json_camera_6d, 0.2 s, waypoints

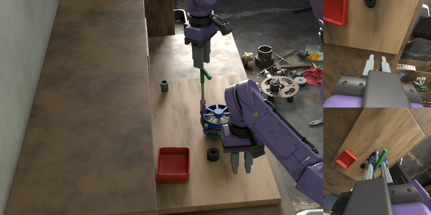R 114 -132 1343, 7 78 62, 56 -54 63, 24. L 196 146 1166, 7 78 62, 100 -8 -1, 21. Base. Camera 982, -7 -78 -62
{"right": {"position": [0.114, -0.132, 1.343], "rotation": [-0.826, -0.299, 0.479, 0.559, -0.543, 0.626], "gripper": 0.024}, "left": {"position": [0.196, 0.146, 1.166], "rotation": [-0.040, -0.616, 0.786, 0.997, -0.080, -0.012], "gripper": 0.021}, "base": [0.000, 0.000, 0.000]}

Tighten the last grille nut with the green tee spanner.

{"right": {"position": [0.114, -0.132, 1.343], "rotation": [-0.997, 0.063, 0.041, -0.007, -0.617, 0.787], "gripper": 0.024}, "left": {"position": [0.196, 0.146, 1.166], "rotation": [-0.040, -0.616, 0.787, 0.997, -0.080, -0.012], "gripper": 0.021}, "base": [0.000, 0.000, 0.000]}
